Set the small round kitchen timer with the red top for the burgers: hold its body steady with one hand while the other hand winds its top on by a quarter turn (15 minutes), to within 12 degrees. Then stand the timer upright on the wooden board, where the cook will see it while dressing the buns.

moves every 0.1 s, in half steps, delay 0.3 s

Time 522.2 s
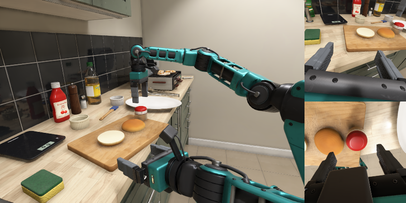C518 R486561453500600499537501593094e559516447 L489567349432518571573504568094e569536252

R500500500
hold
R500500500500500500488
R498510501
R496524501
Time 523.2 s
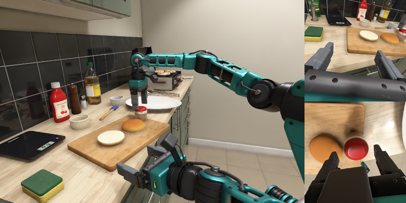C518 R485570454500600500540500592082e559519448 L488569351428514568569500573094e569545254

R500506500
hold
R500500500500500500460
R500500500500500500460
R500500500500500500460
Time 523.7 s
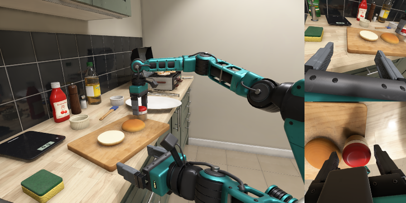C518 R485575454500600500540500592082e559521448 L488569351428514568569500573094e569545254

R500500500500500500460
R500500500500500500460
R500500500500500500490
R500500500500500500490
R500500500500500500490
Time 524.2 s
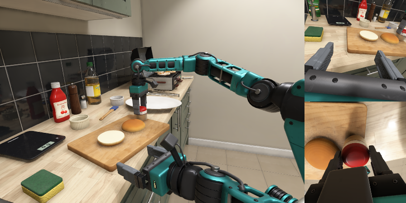C518 R485575454500600500540500592061e559521448 L488569351428514568569500573094e569545254

hold
hold
hold
hold
R500488500
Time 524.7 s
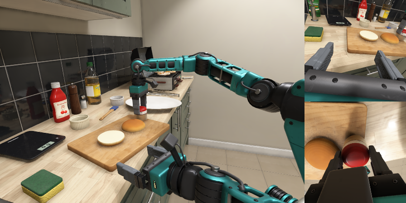C518 R485575454500600500540500592061e559521448 L488569351428514568569500573094e569545254

R500474497
R500450484
R497434466
R493436437
R490450413
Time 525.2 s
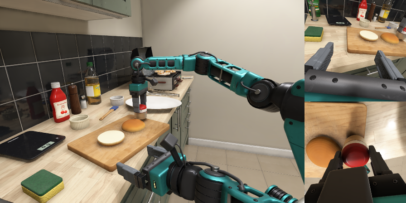C518 R485572453500600500540500592061e559520448 L488569351428514568569500573094e569545254

R490468397
R490482392
R489494390
R489500390
R489504390
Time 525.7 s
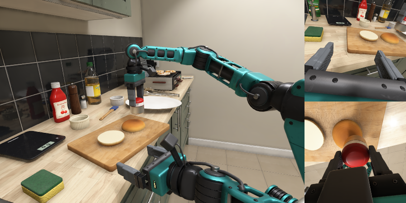C518 R483558432500600500540500592061e556514445 L488569351428514568569500573094e569545254

R489504390
R489506390
R489506390 L498500501502500499496
R489506390 L494500505
R487506391 L488500513
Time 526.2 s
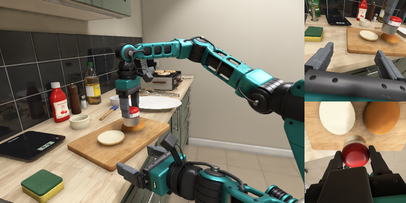C518 R480559402500600500540500592061e548504435 L488569351428514568569500573094e569544254

R490506400 L477500525
R490504413 L464498534
R492502430 L456498541
R494500444e481500463 L456498541
R495500464e484508479 L462498536
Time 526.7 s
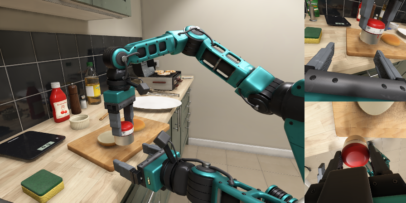C518 R478561373500600500540500592061e538496417 L484569355428514568569499573090e567545259

R496500480e489510491 L470498529
R498498491 L480500520
L489500512
hold
L498500501
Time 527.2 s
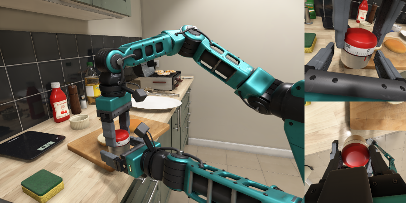C518 R476562362500600500540500592061e533496408 L474569364428514568569499573090e565548275

L499500498
hold
L500498500498500501460
L500500500498500501460
L500500500500500500460
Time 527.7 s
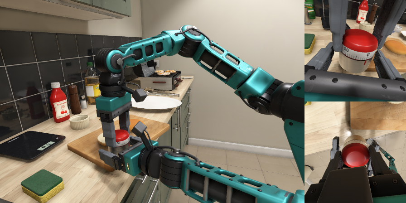C518 R476561362500600500540500592061e533497408 L473569365428514568569499573090e565549278

L500500500502500499460
L500500500500500500460
L500500500500500500460
L500500500500500500490
L500500500500500500490
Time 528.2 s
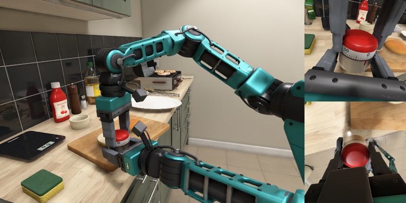C518 R476561362500600500540500592061e533497409 L473568365428514568569500573065e565549278

L500500500500500500490
R500498500500508500500
R500498500500522500500e497506503
R500498500500542500500e495508504
R500500500500560500500
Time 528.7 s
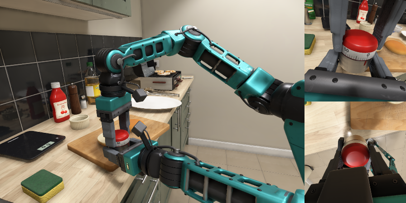C518 R476561362500600500541500591061e533497409 L473568365428514568569500573064e565549278

R500498500500574500500e498502501
R500498500500582500500
R500498500500586500500e502496496
R500498500500588500500e500502500
R502498499500588500500 L502500499
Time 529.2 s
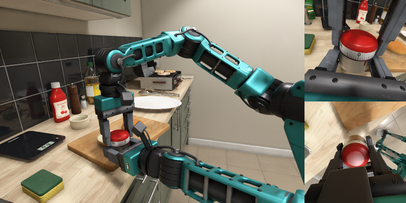C518 R476561362500600500580500560061e533497409 L473568365428514568569500573064e565549278

R500498500500584500500e498500501
R500498500500572500500e495506504
R500500500500558500500
R500500500500542500500
R500498500500526500500
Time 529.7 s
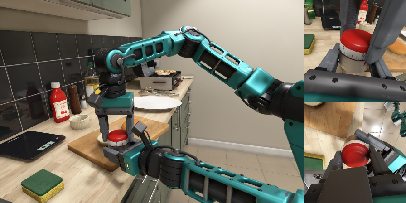C518 R476561362500600500599500485061e533497409 L473568365428514568569499573064e565549278

R500498500500512500500
hold
R500498500
hold
L500500500500500500518
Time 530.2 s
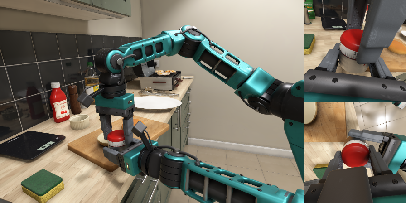C518 R476562362500600500591500458061e533497408 L473569365428514568569500572063e565549278

hold
hold
hold
hold
hold
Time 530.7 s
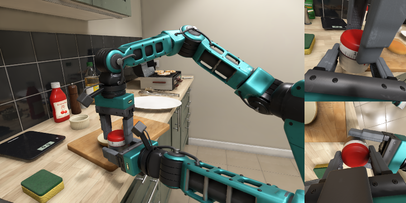C518 R476561362500600500591500458061e533497408 L473569365428514568569500572071e565549278

R498498504 L502500499498500501512
R489500518 L509498492
R478504535 L518498481
R465516557 L536496466
R457530569 L550494451
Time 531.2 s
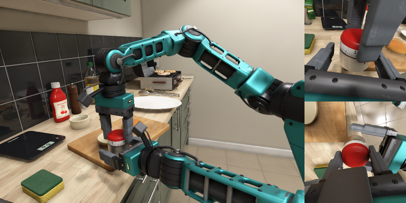C518 R476561363500600500591500458061e533497409 L473569365428514568569500572094e565549277

R465546557 L558488444
R476554537 L560484444
R489546518 L554480450
R497530505 L545478458
R500512500 L532482469
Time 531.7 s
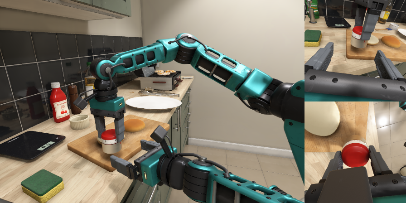C518 R467570377500600500591500458061e531502412 L485567354428514568569501573093e567543260

R500504500 L520488483
L508494493
hold
L500500500
hold
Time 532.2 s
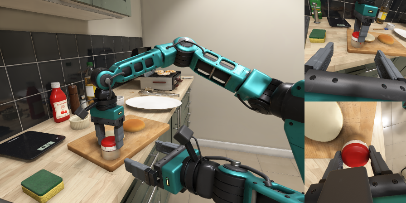C518 R466575379500600500591500458061e529505413 L495562345428514568569500573093e572536247

R500500500500500500517
hold
hold
hold
hold
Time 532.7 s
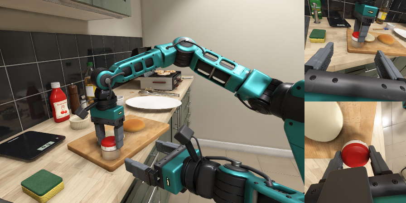C518 R466575379500600500591500458063e529505413 L495562345428514568569500572093e572536247

hold
R500496500500500500516
R502482499
R503462500e507492505
R511434501e515482508
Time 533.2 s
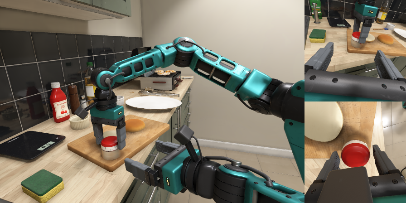C518 R466575379500600500591500458082e529505413 L495562345428514568569500572093e572536247

R523412501e525470510
R540410500e531468518
R550424499
R544448501
R533470501
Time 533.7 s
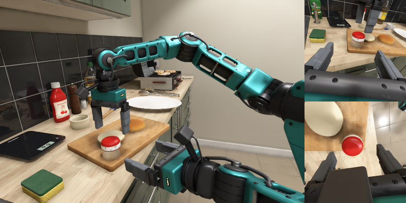C518 R470559379500600500591500458094e533501414 L495562345428514568569500572093e572536247

R517488501
hold
hold
hold
hold
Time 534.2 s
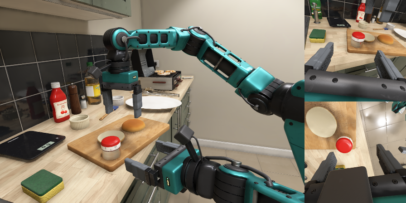C518 R478549379500600500591500458094e540496420 L495562345428514568569500572093e572536247

hold
hold
hold
hold
hold
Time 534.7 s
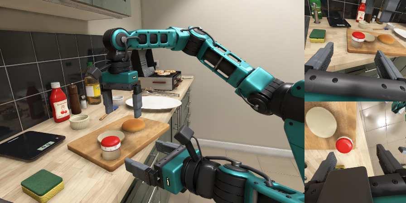C518 R478549379500600500591500458094e540496420 L495562345428514568569500572093e572536247

hold
hold
hold
hold
hold
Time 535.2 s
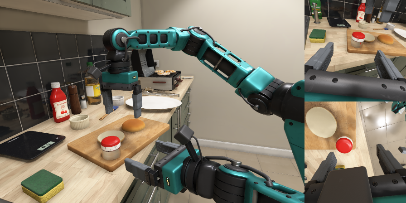C518 R478549379500600500591500458094e540496420 L495562345428514568569500572093e572536247

hold
hold
hold
hold
hold
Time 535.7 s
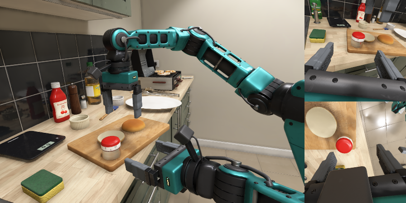C518 R478549379500600500591500458094e540496419 L495562345428514568569500572093e572536247

done
